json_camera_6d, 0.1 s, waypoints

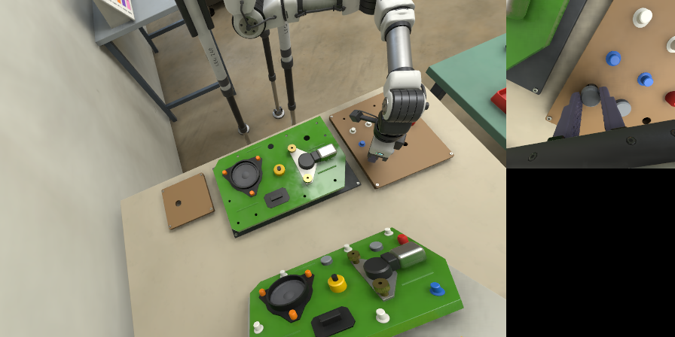R 358 -43 689, 20 40 90, 41 -86 29, 25. Base. Camera 705, -20 -39 -90
{"arm": {"position": [0.358, -0.043, 0.689], "rotation": [-0.891, -0.309, 0.331, 0.409, -0.864, 0.293], "gripper": 0.025}, "base": [0.000, 0.000, 0.000]}

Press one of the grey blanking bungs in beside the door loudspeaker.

{"arm": {"position": [0.296, -0.072, 0.647], "rotation": [-0.888, -0.317, 0.335, 0.417, -0.861, 0.292], "gripper": 0.000}, "base": [0.000, 0.000, 0.000]}
